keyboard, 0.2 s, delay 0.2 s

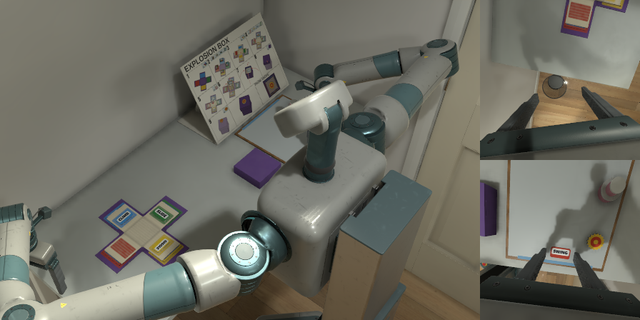R 262 1399 1419, 0 100 0, 64 0 77, 70. L -518 1311 799, 0 100 0, 94 0 -34, 110. Base. Camera 1431, 0 73 68, 100 0 0

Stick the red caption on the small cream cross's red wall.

R> f1 x27
